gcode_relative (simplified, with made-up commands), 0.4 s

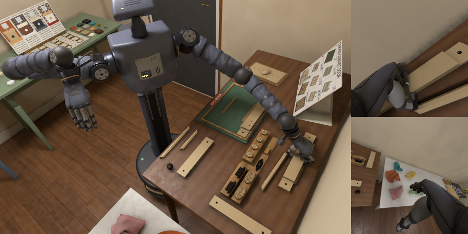R 402 -299 451, 0 0 -100, 100 0 0, 96, tips 15 -12 123, 21 106 124, 4 106 125, -13 107 122, -28 104 102. L 681 506 14, 0 0 -100, -86 -51 0, 27, tips 16 -18 108, 17 -77 108, 6 -43 65, -10 -41 58, -21 -40 52. Base. Camera 1106 -170 1052, -67 17 -72, 36 93 -11

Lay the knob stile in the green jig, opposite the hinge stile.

T2 G91 G1 X-24.9 Y-27.8 Z41.7 A-0.1 B0.2 C-3.6 S12.6
T2 M100 (middle) 0.0 -1.0 -2.1
T2 M100 (ring) -0.9 -0.8 -0.7
T2 M100 (little) -0.2 -0.4 -1.1
